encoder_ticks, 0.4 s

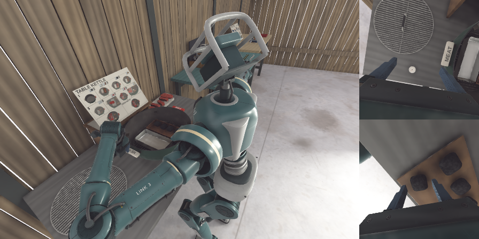R joints 73 88 -115 129 -120 59 -21, 251 -360 52, 0 0 -100, 94 -33 0, 64. L joints 100 78 -89 130 -95 87 -128, 390 304 300, 30 0 -95, -1 -100 0, 110. Torso joints 386. Base. Camera -122 529 856, 45 -65 -61, -85 -52 -7
2873,3051,742,3510,684,2718,1804,64,3191,2938,1041,3530,970,3035,588,110,386,0,0,2048

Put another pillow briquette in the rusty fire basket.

2849,3024,730,3482,659,2686,1823,64,3191,2938,1041,3530,970,3035,588,110,386,0,0,2048
